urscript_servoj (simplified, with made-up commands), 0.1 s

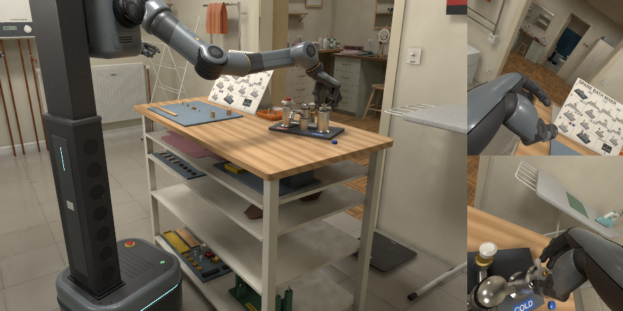R joints 10 51 6 72 30 -61 30, 540 -666 968, -2 0 -100, 76 -65 -1, 31, tips 16 21 124, 26 69 125, 6 67 125, -13 42 56. L joints 0 71 -2 96 130 -37 12, 587 358 1109, 19 -91 -38, -98 -21 0, 19, tips 17 -22 124, 26 -71 125, 6 -44 75, -13 -40 67. Torso joints 779. Base. Camera -808 -1314 1288, 73 60 -34, 63 -78 -1
right: servoj([0.1748, 0.8883, 0.1026, 1.2592, 0.5278, -1.0586, 0.5313])
right: rq_move(173)
right: set_thumb([0.016, 0.021, 0.124])
right: set_index([0.026, 0.069, 0.125])
right: set_middle([0.006, 0.067, 0.125])
right: set_ring([-0.013, 0.042, 0.056])
left: servoj([0.0046, 1.2390, -0.0319, 1.6758, 2.2694, -0.6422, 0.2104])
left: rq_move(204)
left: set_thumb([0.017, -0.022, 0.124])
left: set_index([0.026, -0.071, 0.125])
left: set_middle([0.006, -0.044, 0.075])
left: set_ring([-0.013, -0.040, 0.067])
set_torso([0.779])
set_base([0.000, 0.000, 0.0000])

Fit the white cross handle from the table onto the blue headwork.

right: servoj([0.1752, 0.8892, 0.1033, 1.2605, 0.5284, -1.0609, 0.5312])
right: rq_move(159)
right: set_thumb([0.016, 0.018, 0.124])
right: set_index([0.026, 0.073, 0.125])
right: set_middle([0.006, 0.071, 0.125])
left: set_thumb([0.017, -0.021, 0.123])
left: set_index([0.026, -0.072, 0.125])
left: set_ring([-0.013, -0.040, 0.066])
set_base([0.000, 0.000, 0.0002])
